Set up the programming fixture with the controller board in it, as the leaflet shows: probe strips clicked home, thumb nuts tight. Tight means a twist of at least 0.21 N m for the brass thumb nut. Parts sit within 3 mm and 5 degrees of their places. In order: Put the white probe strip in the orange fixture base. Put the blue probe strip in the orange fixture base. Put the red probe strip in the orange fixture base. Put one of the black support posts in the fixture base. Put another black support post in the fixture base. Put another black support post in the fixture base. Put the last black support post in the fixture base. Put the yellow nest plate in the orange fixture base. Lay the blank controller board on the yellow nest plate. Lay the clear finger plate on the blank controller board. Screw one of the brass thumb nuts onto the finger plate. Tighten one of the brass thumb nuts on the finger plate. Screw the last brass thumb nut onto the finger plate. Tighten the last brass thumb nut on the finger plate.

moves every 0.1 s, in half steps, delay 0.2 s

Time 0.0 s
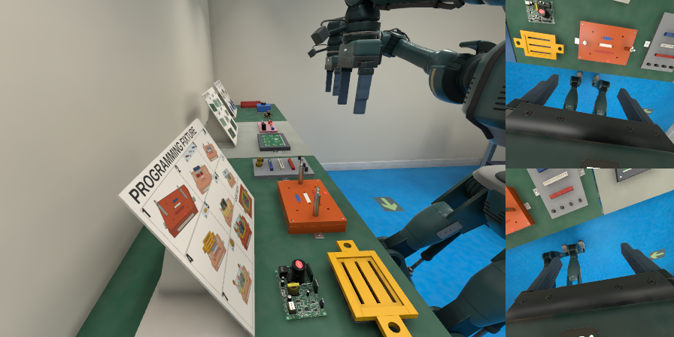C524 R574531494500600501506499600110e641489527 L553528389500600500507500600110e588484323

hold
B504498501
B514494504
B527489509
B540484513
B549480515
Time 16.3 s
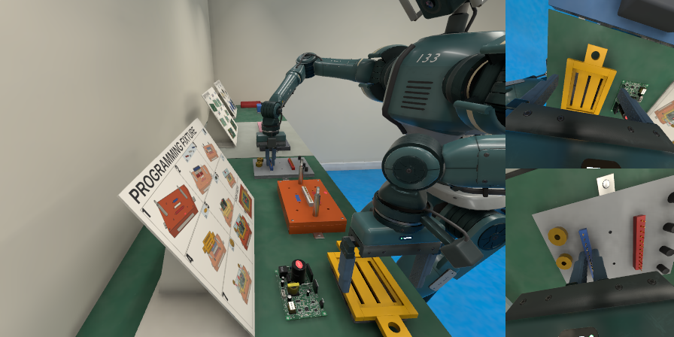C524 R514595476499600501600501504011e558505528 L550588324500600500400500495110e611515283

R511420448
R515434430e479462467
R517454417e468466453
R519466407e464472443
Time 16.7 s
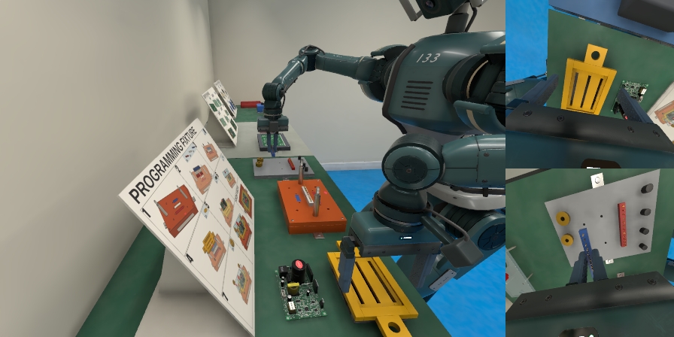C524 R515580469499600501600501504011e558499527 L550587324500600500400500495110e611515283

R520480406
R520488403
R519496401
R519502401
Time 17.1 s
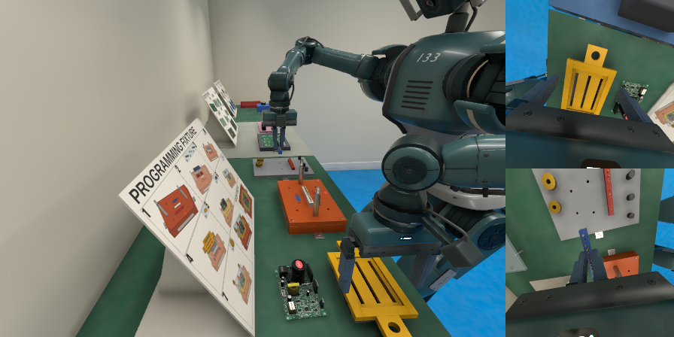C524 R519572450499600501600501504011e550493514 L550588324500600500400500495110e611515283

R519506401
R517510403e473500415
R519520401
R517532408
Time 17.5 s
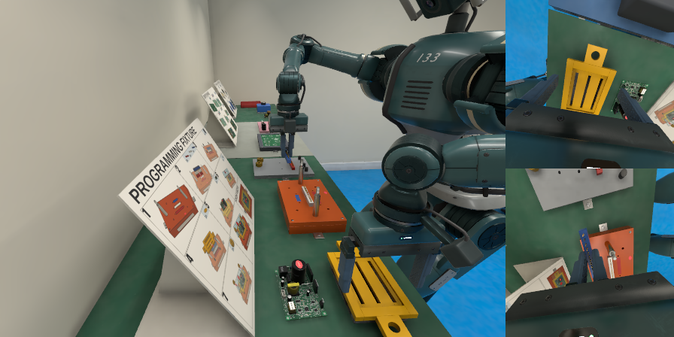C524 R524572428499600501600501504011e543493497 L550588324500600500400500495110e611515283

R514550420
R511564434
R506564461
R503552486
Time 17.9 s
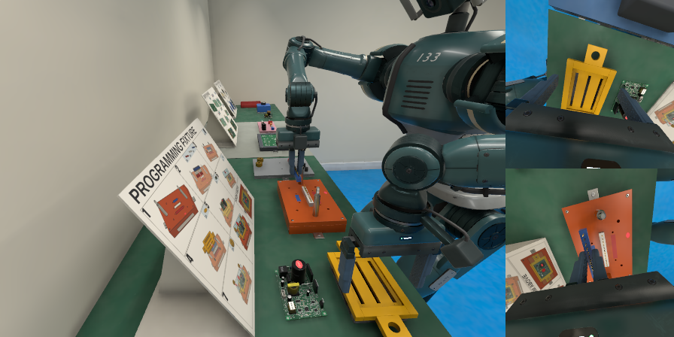C524 R528579408499600501600501504011e538497478 L550588324500600500400500495110e611514283

R501530499
hold
hold
hold
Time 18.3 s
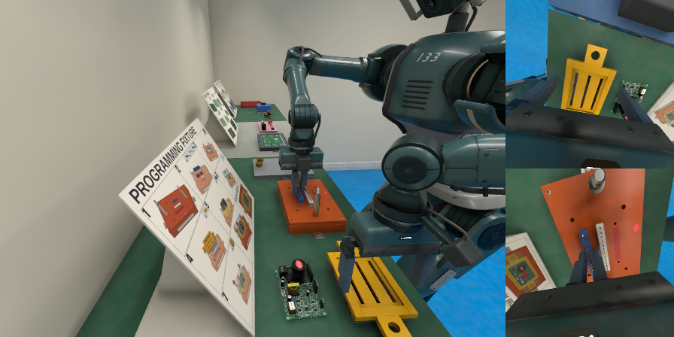C524 R529590403499600500600501504011e537504472 L550588324500600500400500495110e611514283

R499502501
R500504503499500501500
R501506501
R500506500
R500508500
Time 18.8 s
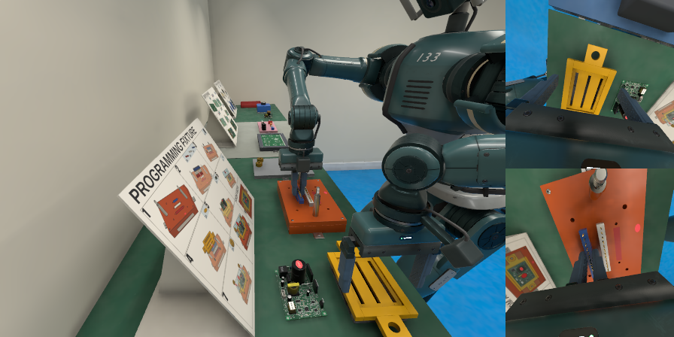C524 R529590403498600499600502504011e537504472 L550588324500600500400500495110e611514283

R500508500
hold
hold
hold
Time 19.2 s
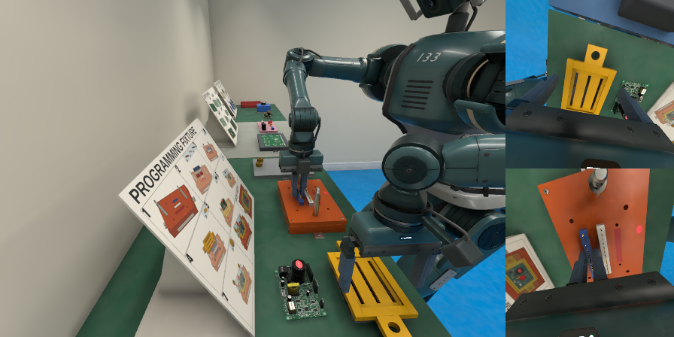C524 R529592403498600500600502504011e537505472 L550588324500600500400500495110e611514283

R500508500
R500516500
R500518500
R500522500
R499522499
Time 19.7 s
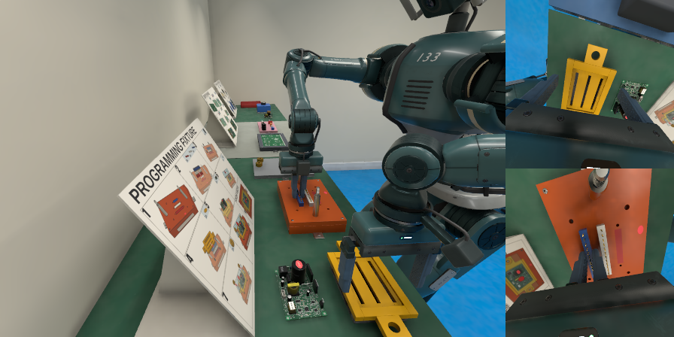C524 R529593403498600500600502504011e537506471 L550587324500600500400500495110e611514283

R500520500
R500514500
R500506500
R500500500
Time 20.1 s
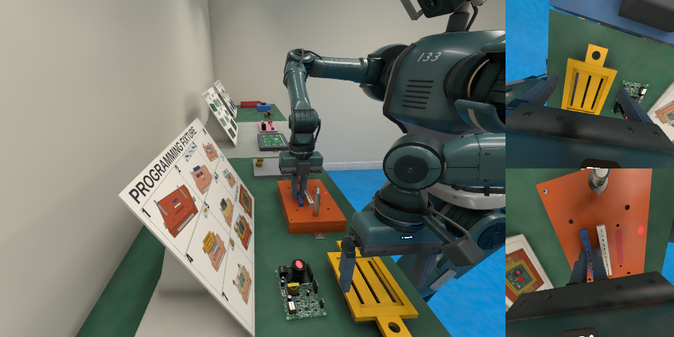C524 R529593403498600500600502504011e537506471 L550588324500600500400500495110e611514283

R500496500
hold
hold
R500500500
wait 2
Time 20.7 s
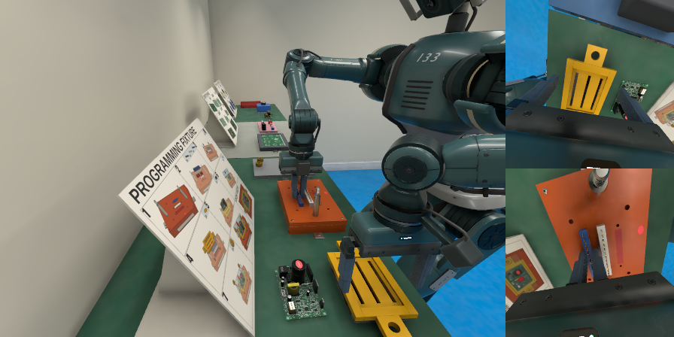C524 R529593403498600500600502504011e537506472 L550587324500600500400500495110e611514283

hold
R500500500500500500510
R500500500500500500507
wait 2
R500490500
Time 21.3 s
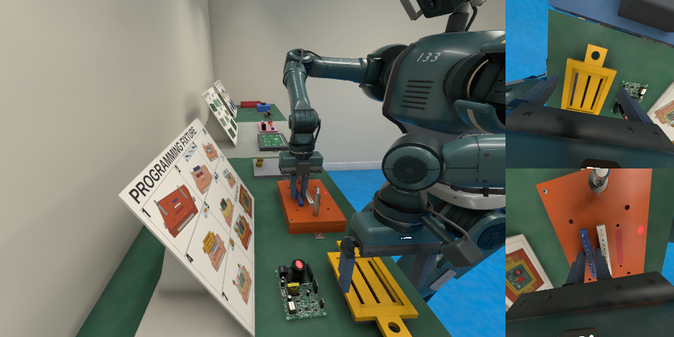C524 R529593403498600500600502504018e537506472 L550588324500600500400500495110e611514283

R500462500
R497440508
R488434531
R481446558501500499506
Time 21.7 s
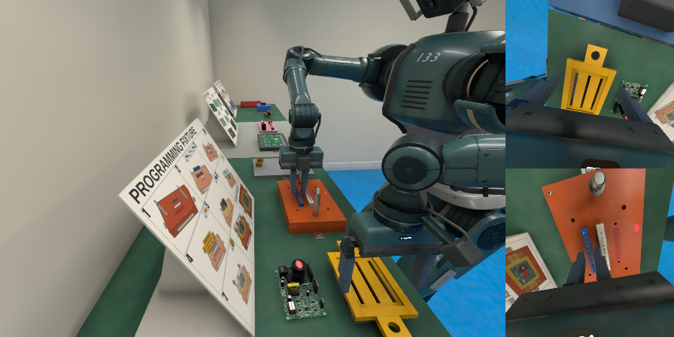C524 R529585404498600500600502504018e537502474 L550588324500600500400500495110e611514283

R473470582
R474490597
R485498606
R502500609e531488595
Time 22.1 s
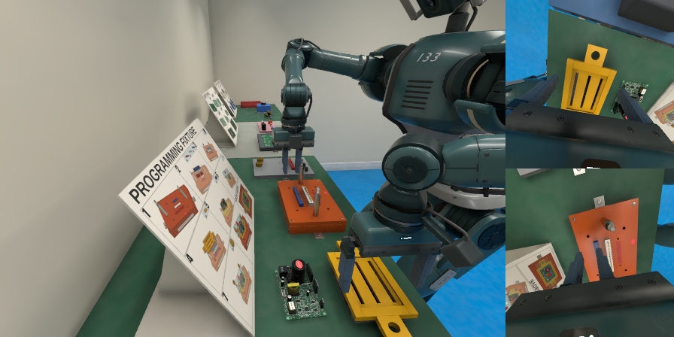C524 R523578420499600500600501504024e540497490 L550588324500600500400500495110e611514283

R514500606
R521500605
R528502604
R531504604
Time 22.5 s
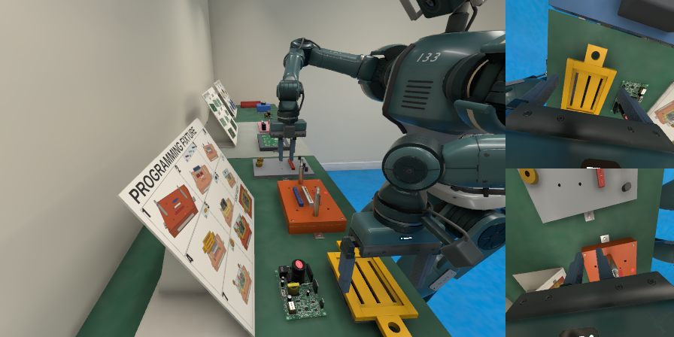C524 R525578443499600500600501504024e548495511 L550588324500600500400500495110e611514283

R532508602e566506586
R531518598e568512576
R528536592e567534572
R521550574e553550555
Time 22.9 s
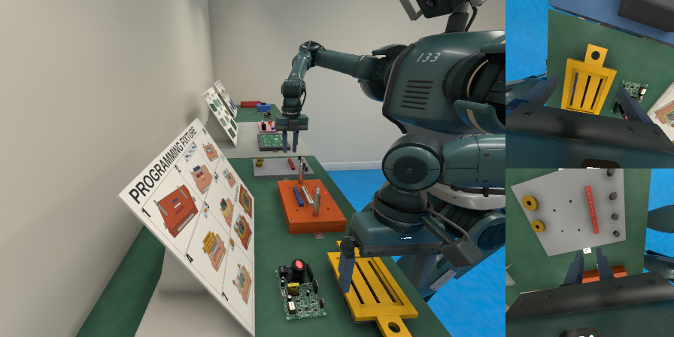C524 R532580466499600500600501504024e562497530 L550588324500600500400500495110e611515283

R513556543
R505546517
R501524504
hold
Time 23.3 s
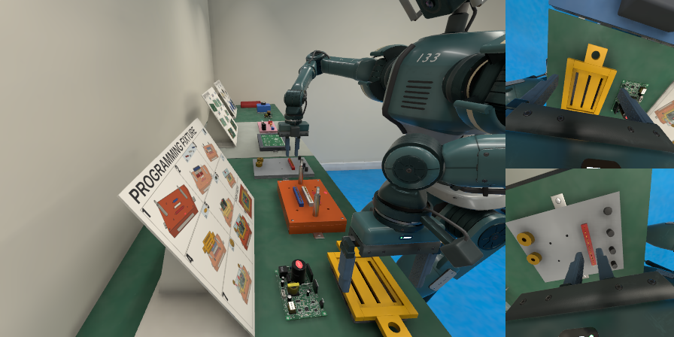C524 R535591477499600501600501504024e569506538 L550588324500600500400500495110e611515283

hold
R499514499e496512499
R496530499e494526500
R497534500e494524500
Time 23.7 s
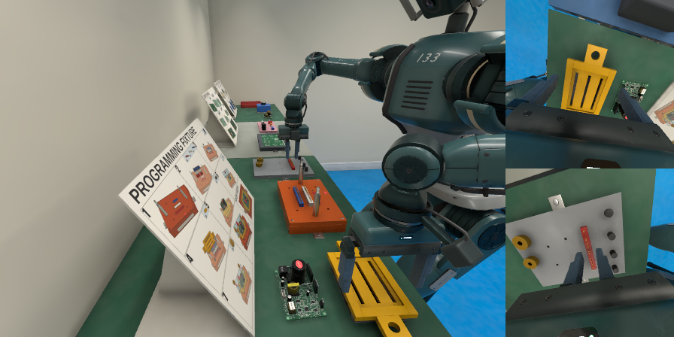C524 R535592477499600501600501504024e568506538 L550587324500600500400500495110e611515283

R500528500e494516497 Le500502500
R500516500
hold
hold
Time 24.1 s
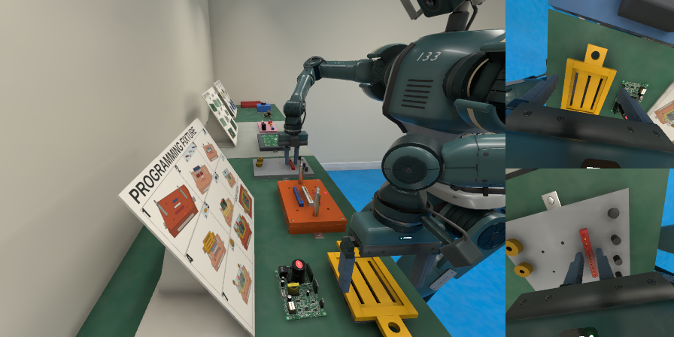C524 R535599477499600501600501504024e567511537 L550588324500600500400500495110e611515283

R500500500500500500476
hold
hold
hold
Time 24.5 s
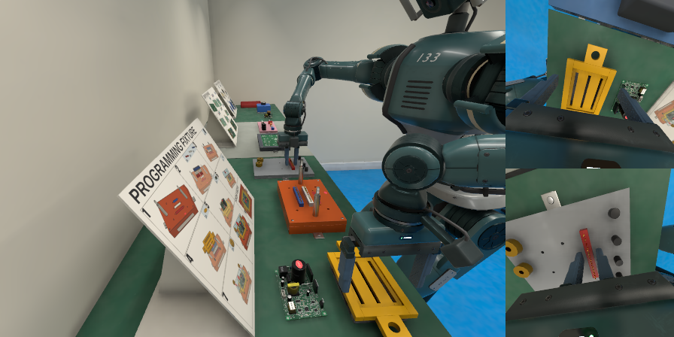C524 R535599477499600501600501504014e567511537 L550588324500600500400500495110e611515283

hold
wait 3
R501476499
R501448496
R502422487
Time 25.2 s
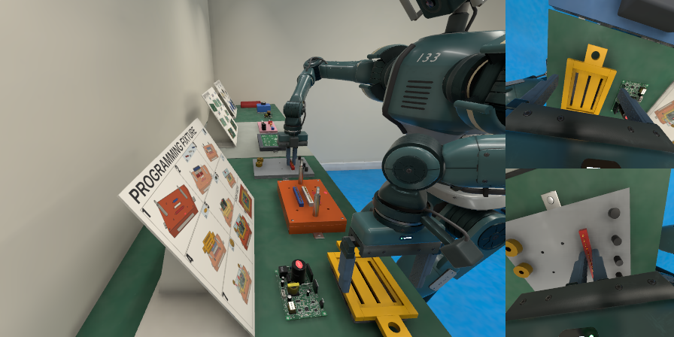C524 R535598477499600501600501504011e567510537 L550588324500600500400500495110e611515283

R505410473
R506412452
R507424435e464458465
R508442417e447456445
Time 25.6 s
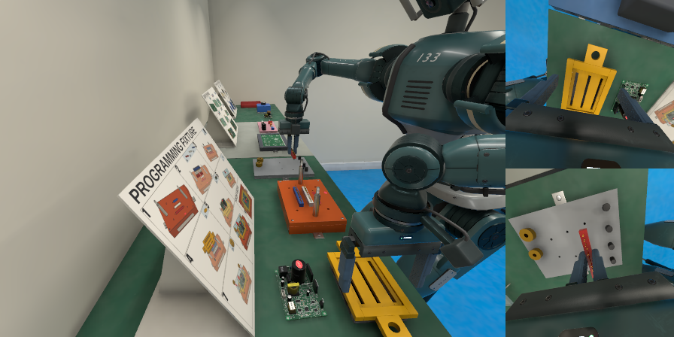C524 R535581473499600501600501504011e567504536 L550588324500600500400500495110e611515283

R509460408
R509474403
R510484398
R510494396
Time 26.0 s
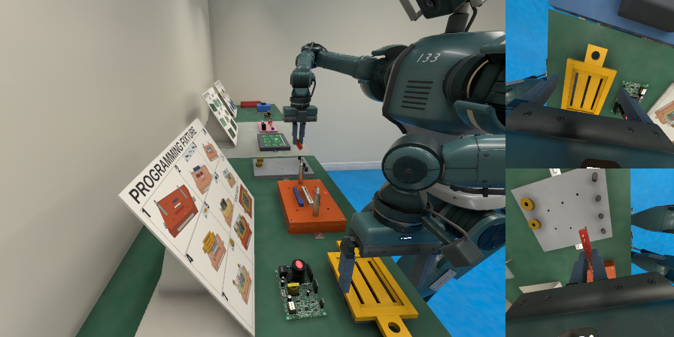C524 R537570457499600501600501504011e558497527 L550588324500600500400500495110e611515283

R509502394e448488400
R509510397
R509514397
R507526401
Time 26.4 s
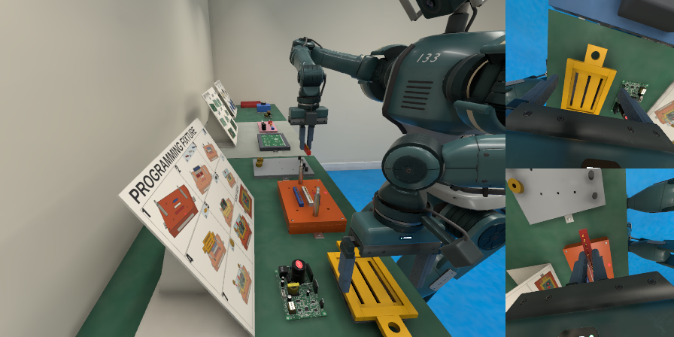C524 R540568431499600501600501504011e544494501 L550588324500600500400500495110e611515283

R506540405
R506562419
R505576439
R502572468
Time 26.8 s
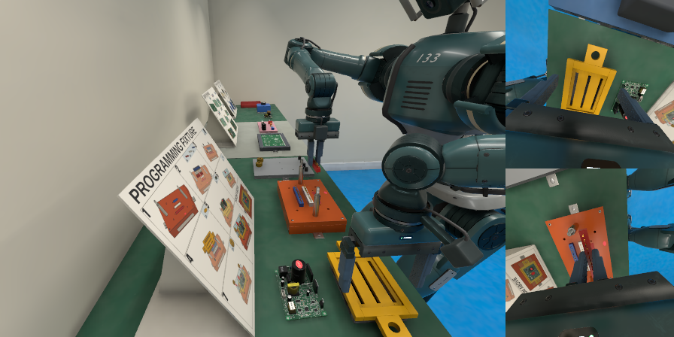C524 R542575409499600501600501504011e538500479 L550588324500600500400500495110e611515283

R500558489
R500532500
R499510501
R499502501
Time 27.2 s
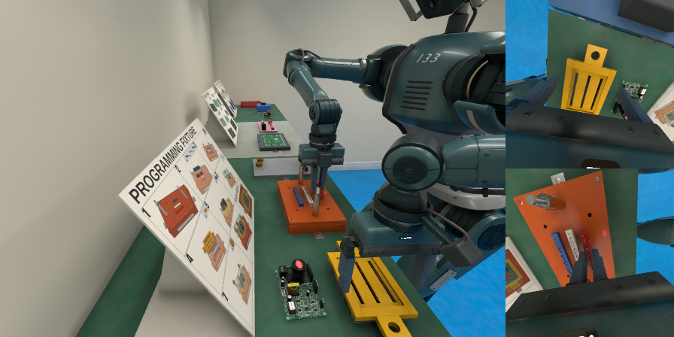C524 R543589403499600501600501504011e537507473 L550588324500600500400500495110e611515283

hold
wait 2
R499502501
R499504501
R500506500
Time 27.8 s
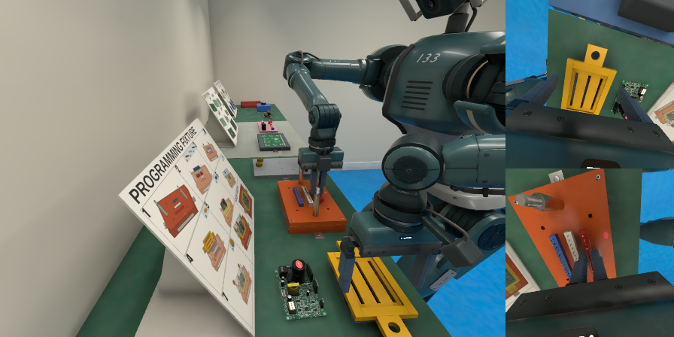C524 R542590403499600500600501504011e537507474 L550588324500600500400500495110e611515283

R500506500e500496497
R500508500
R500508500
hold
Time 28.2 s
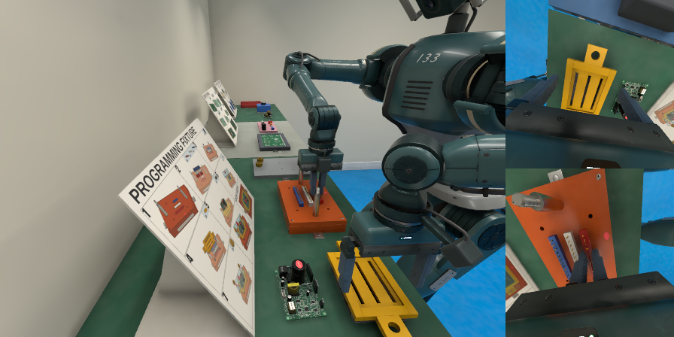C524 R542591403499600500600501504011e537507473 L550587324500600500400500495110e611515283

hold
hold
R500508500
R499516501
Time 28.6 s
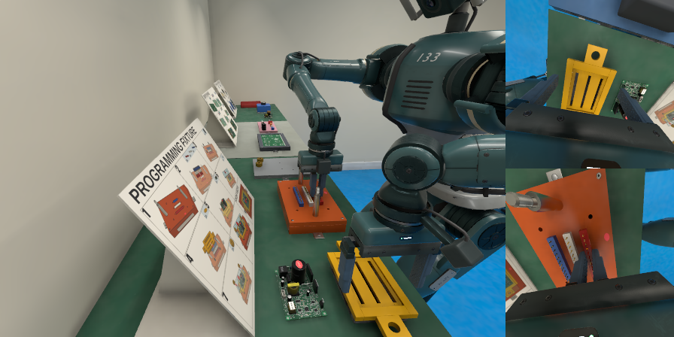C524 R542592404499600500600501504011e537508473 L550588324500600500400500495110e611514283

R499518501
R499522501
R499522501
hold
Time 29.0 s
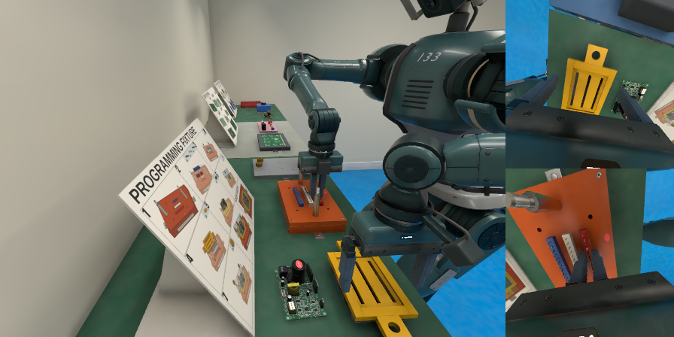C524 R542593404499600500600501504011e537508473 L550587324500600500400500495110e611514283

R499514501
R499506501
R499500501
R499496501
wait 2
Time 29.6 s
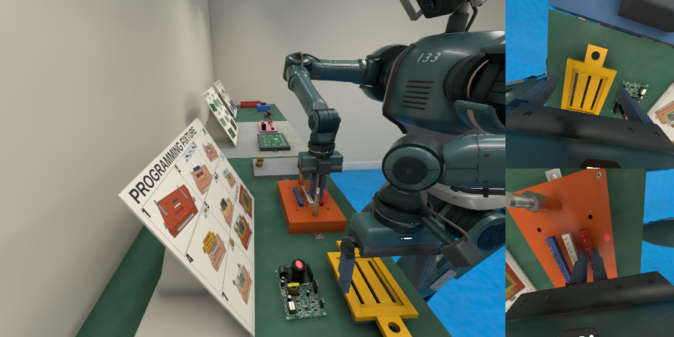C524 R542593404499600500600501504011e537508473 L550588324500600500400500495110e611515283

R500500500
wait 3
R500500500500500500510
R500500500500500500507
hold
hold
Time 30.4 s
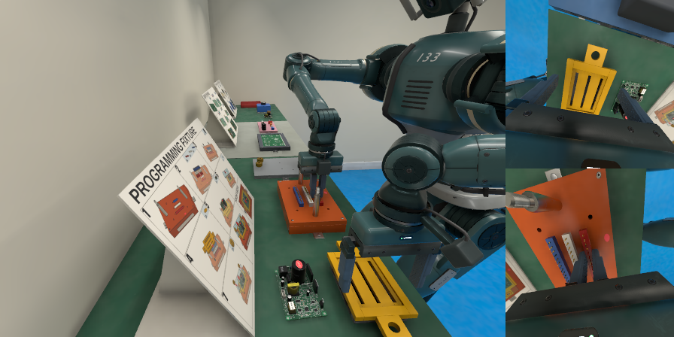C524 R542593404499600500600501504015e537508473 L550588324500600500400500495110e611514283

R500490500
R500468500
R500442506
R501424518
